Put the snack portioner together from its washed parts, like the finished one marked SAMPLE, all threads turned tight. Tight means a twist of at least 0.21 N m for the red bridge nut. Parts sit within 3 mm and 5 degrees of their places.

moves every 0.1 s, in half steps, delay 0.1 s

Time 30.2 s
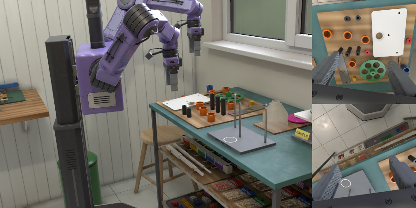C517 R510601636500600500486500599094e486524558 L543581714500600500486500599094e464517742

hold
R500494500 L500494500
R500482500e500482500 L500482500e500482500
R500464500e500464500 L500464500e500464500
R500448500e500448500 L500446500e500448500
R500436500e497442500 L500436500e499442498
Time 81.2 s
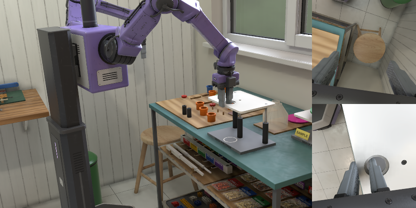C517 R561616607499600506591499540023e507506571 L471593784500600500449500586094e392511770

R500530500
R498528501e516516501
R498528501e516516501
R498528501e516516501
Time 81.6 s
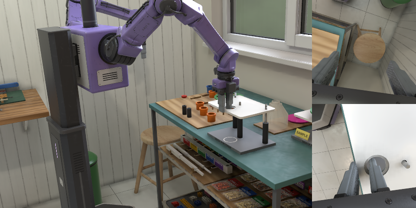C517 R561621607499600506591499540023e510509572 L471593784500600500449500586094e392511770

R500528500e517516503
R500528500e516518501
R500528500e515516504
R500528500e516516505
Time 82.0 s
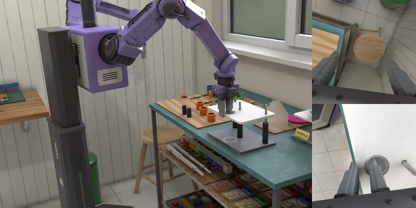C517 R561627607499600506591499540023e512511572 L471593784500600500449500586094e392511770

R500526500e515516504
R498526501500500500510e514514505
R498516501500500500508e510510503
Re504504502
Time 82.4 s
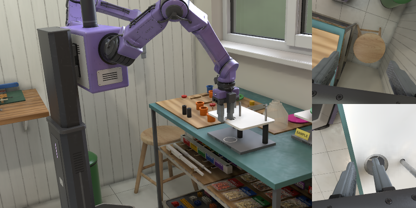C517 R561631607498600506591499541031e515514573 L471593784500600500449500586094e392511770

R500502500
hold
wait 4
R499474506
R495452516500498500507
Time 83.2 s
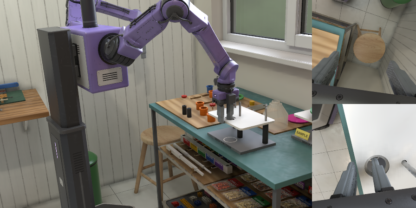C517 R561631607498600506591499541031e515513573 L471593784500600500449500586094e392511770

R483450552499488498500e483468517
R471464586497478500500e500474537
R460484615497472500500e516480560
R457498628497468500500e526484577
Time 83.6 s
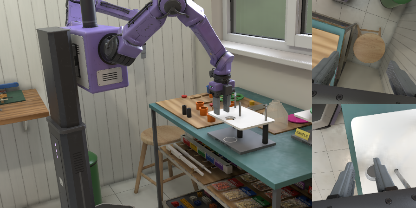C517 R557624619499600504587499549038e513508579 L470592783500600500449500586094e392511769

R453508633497468500500e529490588
R454510634499468498500e528498593
R451516634500468500500e527504599
R452520636500468500500e525510603
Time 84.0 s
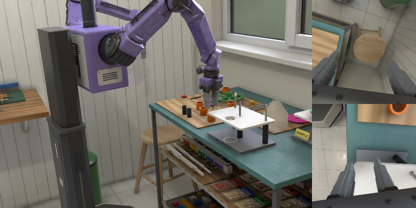C517 R549625641499600502576500565038e518507595 L471593784500600500449500586094e392511770

R454524634500468500500e521516608
R454526634499468498500e517522609
R454528634499466498500e511528608
R454530634500466497500e507534606
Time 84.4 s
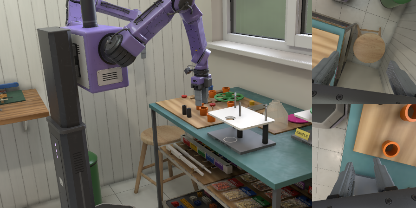C517 R540630666499600500560500580038e521510613 L471593784500600500449500586094e392511769

R456534630500468497500e503540604
R459536624502472499500
R466536603500476500500
R473532579502482499500
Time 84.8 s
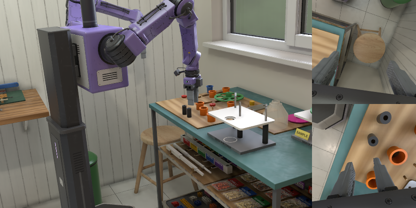C517 R534635684500600499548501588038e521517630 L471593784500600500449500586094e392511769

R485522548
R494510522502496499500
hold
hold
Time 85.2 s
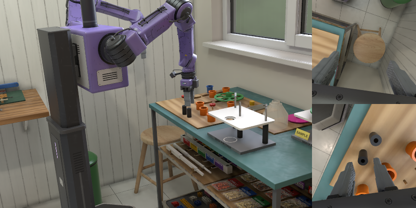C517 R532638690500600500544500590038e521520636 L471593784500600500449500586094e392511770

R500500500
hold
R497508500
R496524498
R496538498
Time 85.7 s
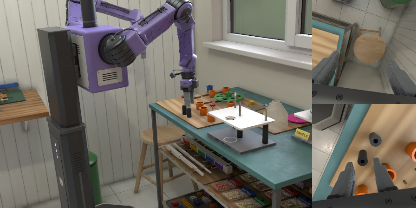C517 R532639690500600500544500590038e521521636 L471593784500600500449500586094e392511770

R497544500
R499538498
hold
hold
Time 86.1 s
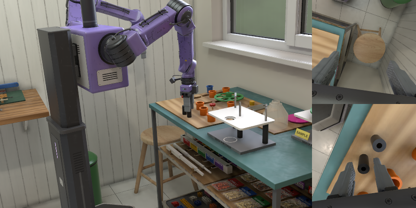C517 R531646690500600500544500590038e521525639 L471593784500600500449500586094e392511770

R500502500
R500500500500500500462e505504494
hold
R500500500
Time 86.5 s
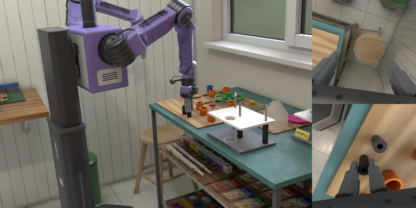C517 R531646690500600500544500590021e522525639 L471593784500600500449500586094e392511770

hold
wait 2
R502474499
R505446494
R522424469
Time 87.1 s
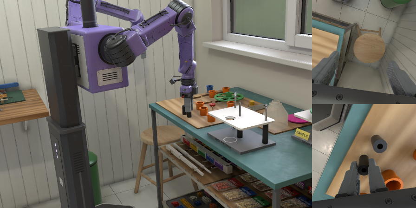C517 R532644690500600500544500590021e521523637 L471593784500600500449500586094e392511770

R541418441
R560424412e513454395
R569432401e514466383
R574438394
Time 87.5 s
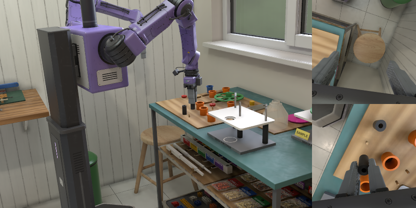C517 R539631680501600500544499590021e522514622 L471593784500600500449500586094e392511770

R575442392
R575442392
R575442392e491490393
R576442390e490498394
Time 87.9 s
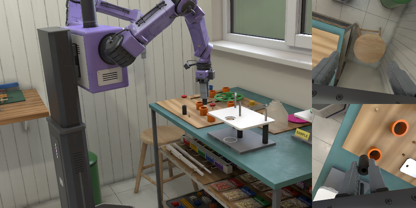C517 R553619660500600501544499590021e522511603 L471593784500600500449500586094e392511770

R576442390e487504401
R578446389e484506410
R578448389e481510420
R580452388e484516427
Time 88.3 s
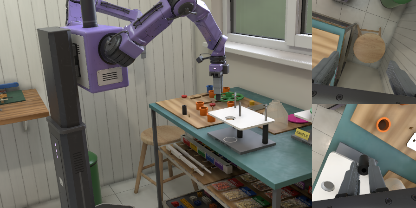C517 R564611644500600501544499590021e520512586 L471593784500600500449500586094e392511770

R580456385e486520436
R582460384e490522445
R582462384e494524455
R582462384e499524464
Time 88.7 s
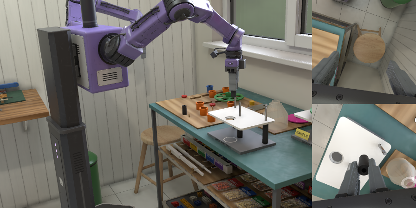C517 R578603625500600501544499590021e518515576 L471593784500600500449500586094e392511770

R582464384e503526473
R582478384e509532481
R580492385e517538490
R567508402e520538498
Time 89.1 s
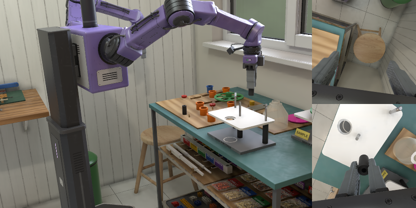C517 R591598606500600501544499590021e519521572 L471593784500600500449500586094e392511770

R553518422e520532503
R532516455e515522504
hold
R505502494
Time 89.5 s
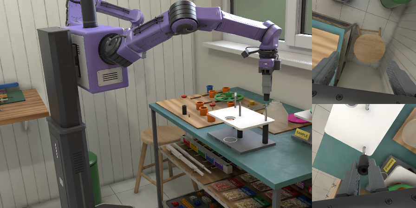C517 R600601594500600500544500590021e521525572 L471593783500600500449500586094e392511769

hold
hold
hold
R492506503
R485512506
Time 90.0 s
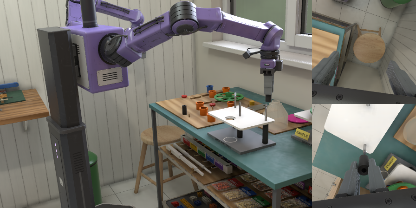C517 R600601594500600500544500590021e521525572 L471593784500600500449500586094e392511770

R481516508
R485518506
R491520501
R496518501
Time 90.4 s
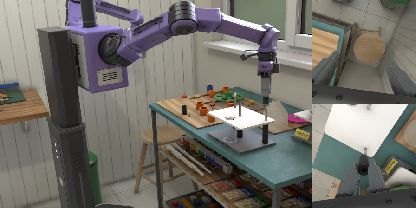C517 R597604595501600500544500590021e520525570 L471593784500600500449500586094e392511769

hold
hold
R500512500
hold
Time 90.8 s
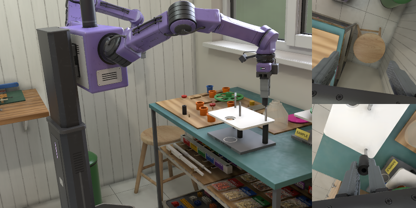C517 R597604595501600500544499590021e520525570 L470593784500600500449500586094e392511770

hold
R500504500
R500496500
hold
R500494500
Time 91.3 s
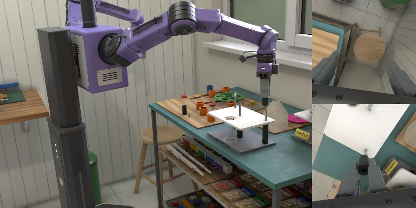C517 R597604595500600500544500590021e520525570 L471593784500600500449500586094e392511770

hold
hold
hold
hold
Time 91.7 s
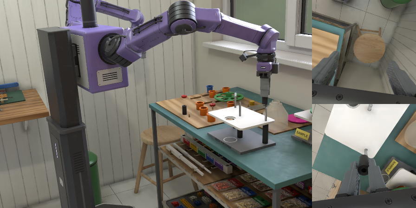C517 R597603595500600500544500590021e520524570 L471593784500600500449500586094e392511769

R500504500
R497508500
R497512500
R499514498
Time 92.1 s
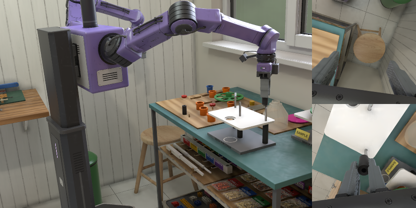C517 R597604595501600500544500590021e520525570 L470593784500600500449500586094e392511769

hold
hold
hold
R500504500
R500498500
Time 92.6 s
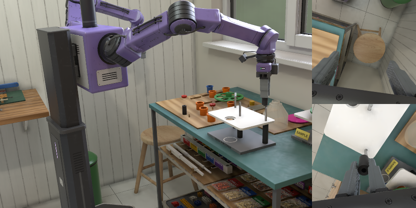C517 R597604595501600500544499590021e520525570 L470593784500600500449500586094e392511770

R500496500
hold
hold
hold
